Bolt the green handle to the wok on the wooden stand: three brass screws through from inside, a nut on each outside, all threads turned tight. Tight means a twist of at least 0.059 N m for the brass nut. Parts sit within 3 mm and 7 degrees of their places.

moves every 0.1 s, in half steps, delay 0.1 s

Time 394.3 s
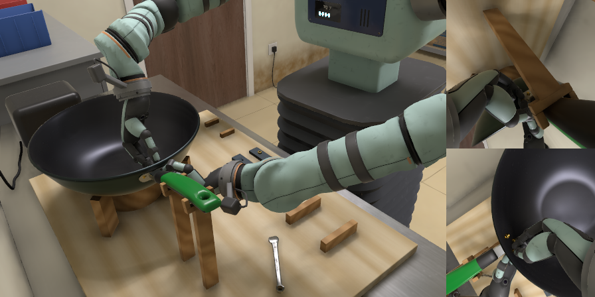C534 R465595386556546431452586519000t509538602i518544604m503548604e461558485 L467598383415455527537412471000t515473590i516455592m506464563e577560357

L501498498443478557500t500493497i501504497
L501498498441474558500t500493497i501505497m500500497
L501500498439472557500t499493496i501507496m500500497
L501500498443474552500t500492496
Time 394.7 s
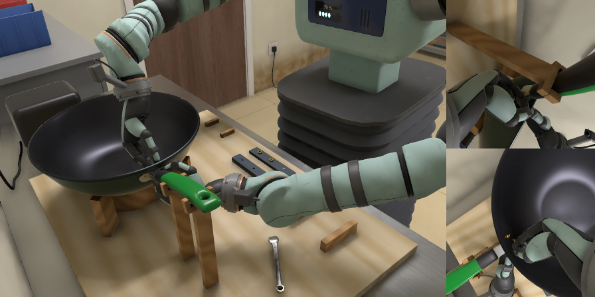C534 R465595386556546431452586519000t509538602i518544604m503548604e461558486 L467597383432437538571430511000t516471591i516454592m506464560e581582365

L502500501466484532500m500500497
L503500502489494511500t499491495i502508495
L504498501498498503500
Lt498489494i502509494m500500498
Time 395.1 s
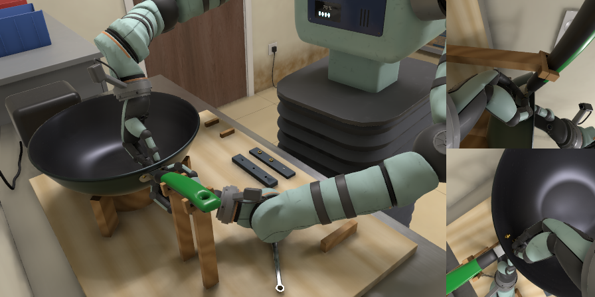C534 R465595386556546431452586519000t509538602i518544604m503548604e461558485 L467597383443433548582455536000t517471591i516454592m506464556e579589372

hold
Lt498488494i500510494m500500498
Lt498491495i501507496m500500501
L504496501t498497498i500500499m500500505
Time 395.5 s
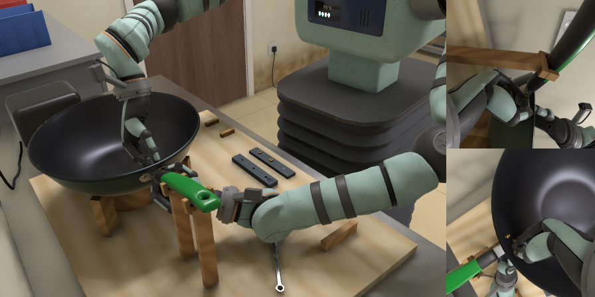C534 R465595386556546431452586519000t509538602i518544604m503548604e461558485 L467597383443433548582456536000t517471591i516454591m506464554e579589373

Lt497502499i499494500m499500507
L504496501501502498500t497503499i499493500m499500507
L504496501523510480500
L504496501549520459500
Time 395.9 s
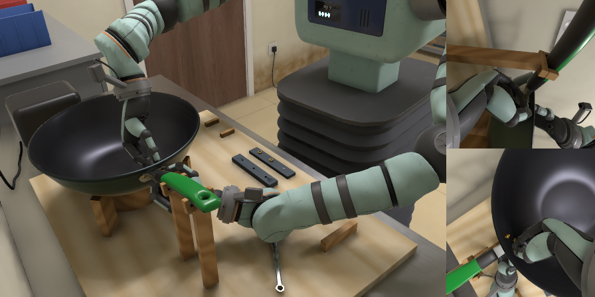C534 R465595386556546431452586519000t509538602i518544604m503548604e461558485 L467597383443433548582455536003t515472590i515450591m505464561e579589372

L505496504559526449500t500501500
L503494502560526445500
L503494502558524441500
L504494501552522442500
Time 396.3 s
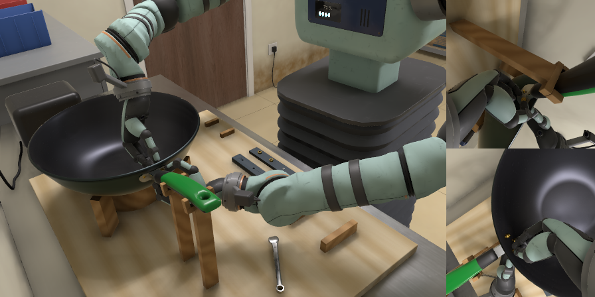C534 R465595386556546431452586519000t509538602i518544604m503548604e461558485 L467597384426440532562422496006t514474590i515447592m505464563e581576362

L504494498532514462500
L502494497
hold
L503496500500500500500
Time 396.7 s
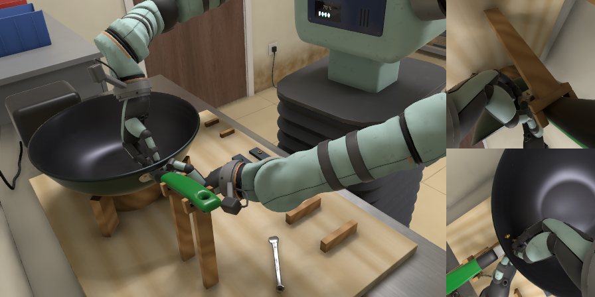C534 R465595386556546431452586519000t509538602i518544604m503548604e461558485 L467597383414456527536412470006t514474590i515447591m505464563e577558357

hold
hold
hold
hold
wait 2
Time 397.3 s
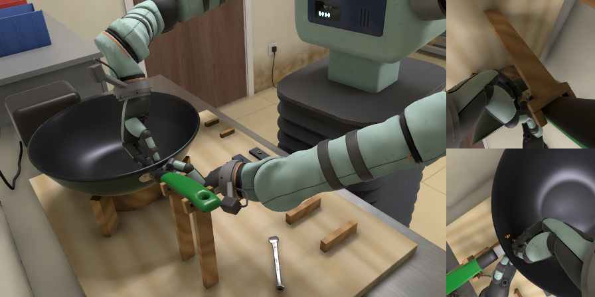C534 R465595386556546431452586519000t509538602i518544604m503548604e461558485 L467597383414456527536412470006t514474590i515447591m505464563e576558357

hold
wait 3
L502498501t500496500i500504500
Lt500495500i500505500
L502498501
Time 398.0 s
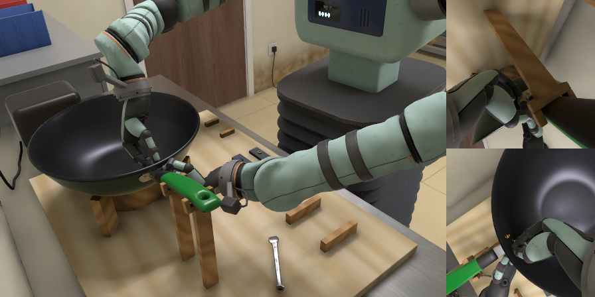C534 R465595386556546431452586519000t509538602i518544604m503548604e461558485 L467597383414456527536412470006t514473590i515447592m505464563e576558357

Lt500502500i501505500
Li500505500
L502498501496500505500i500505500
L500498503477492527500t501500500i500501499
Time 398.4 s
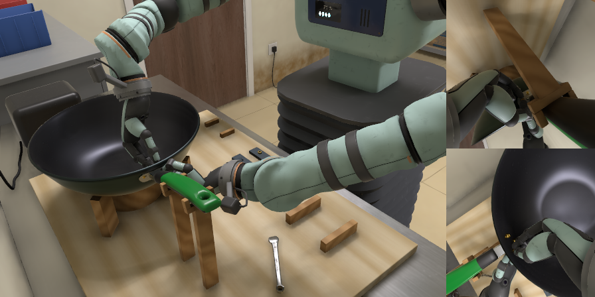C534 R465595386556546431452586519000t510538602i518544604m503548604e461558485 L467597383414456527536412470002t514472590i516453592m505464563e576558357

L502498501455482549500t501495499i501503498m500500499
L501498498445478559500t500494498i501503498m500500498
L501500496441476558500t499496499m500500497e507604556
L500500497439472557500t499496499i500504498
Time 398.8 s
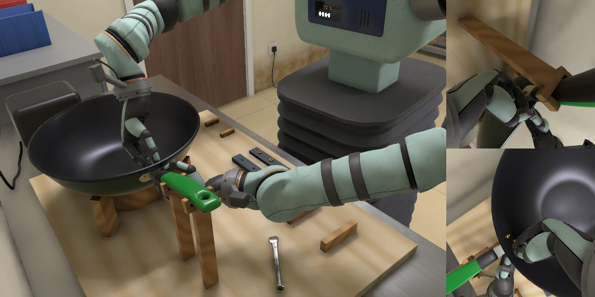C534 R465595386556546431452586519000t509538602i518544604m503548604e461558486 L467597383427440534563423499000t516471590i516455591m505464562e581576362

L501498498443472552500t500495498i501505498m500500498
L503498500466482532500t500494497m500500498
L502498501489494511500t500493497i501506497m500500498
Lt500492496i501507496m500500498
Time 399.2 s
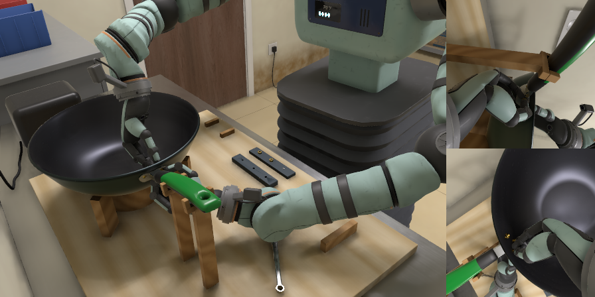C534 R465595386556546431452586519000t509538602i518544604m503548604e461558485 L467597383442434548582454535000t515472591i517455592m505464559e579590373

Li501508496m500500498
Lt500493497i501506497
L503494500t500498499i499503498m500500501
L504492501t500501500i498499500
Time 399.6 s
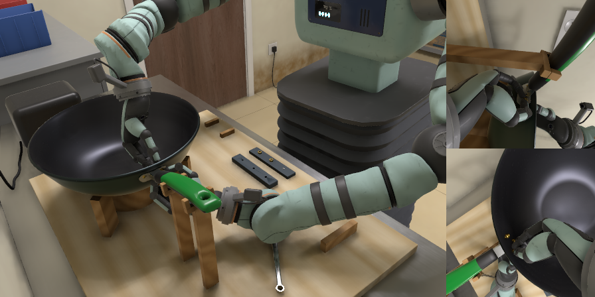C534 R465595386556546431452586519000t510538602i518544604m503548604e461558485 L467598383443433548582455536000t515472591i518455592m505464557e579590373

L504492501t500502500i499498500
L504494501504502498500t500503500i499498500
L503494502526512479500t500504500i499497500
L503494502550522458500i499496500
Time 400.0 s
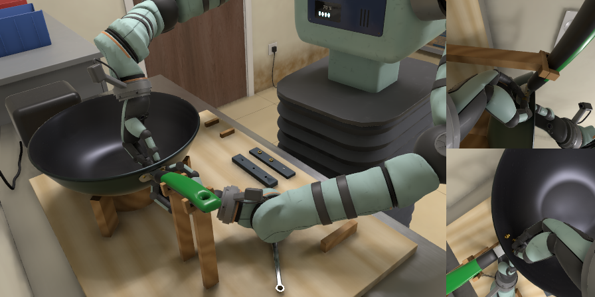C534 R465595386556546431452586519000t509538602i518544604m503548604e461558485 L467597383443433547582454535002t515473591i516453592m505464558e580590373

L504496501559524447500t501501500i500496500
L504494501558524444500i500498500
L505494504558524441500t500499500i500498500m500500501
L504494501551522443500m500500502
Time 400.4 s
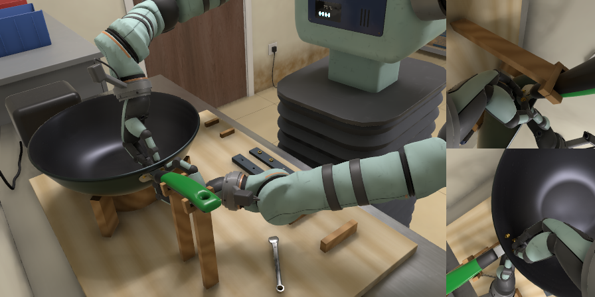C534 R465595386556546431452586519000t509538602i518544604m503548604e461558485 L467597384423443530556418490006t516475590i516449592m505464558e580570359

L504494498530514465500i499498500m500500502
L502496497510504487500m500500502
Lm500500502
hold
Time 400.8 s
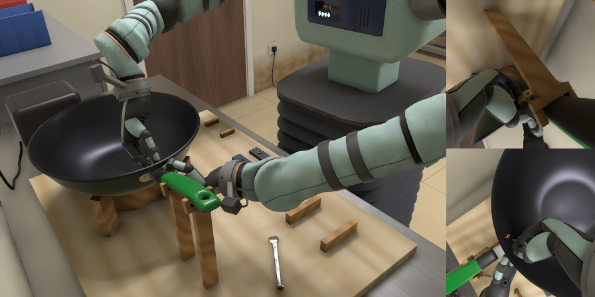C534 R465595386556546431452586519000t509538602i518544604m503548604e461558485 L467597383414456526536412469007t515474590i515447592m505464560e577559357

hold
hold
Lt499499500m500500501
hold
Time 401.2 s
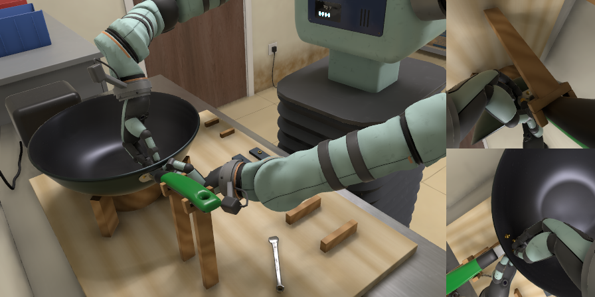C534 R465595386556546431452586519000t509538602i518544604m503548604e461558485 L467597383414456527536412469007t515474590i515447592m505464561e577559357

Lt499497500i500503500
L502498501t500496500i500505500
hold
L502498501t500499500i500505500
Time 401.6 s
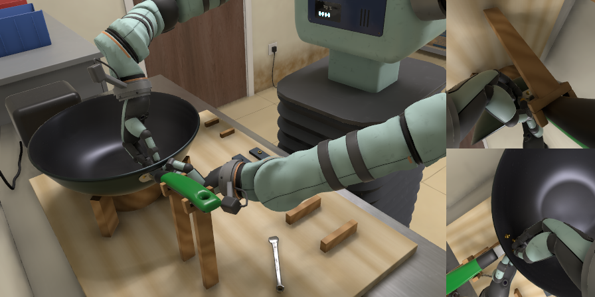C534 R465595386556546431452586519000t510538602i518544604m503548604e461558485 L467597383414456527536412469003t514472590i515449592m505464562e577559357

Lt500502500i500505500
Li501505500
L502498501494498505500t500501500
L500498503474492528500t501495498i501503498m500499499
